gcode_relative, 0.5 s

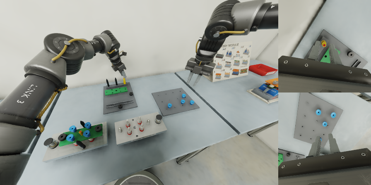R 550 -280 1044, 0 0 -100, -63 -78 0, 24. L 743 134 962, 19 -23 -95, -77 -64 0, 28. Base. Head 1 43. Camera 133 2 1352, 73 1 -68, 2 -100 0

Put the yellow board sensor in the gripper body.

T2 G91 G1 X-0.3 Y-0.1 Z-30.5
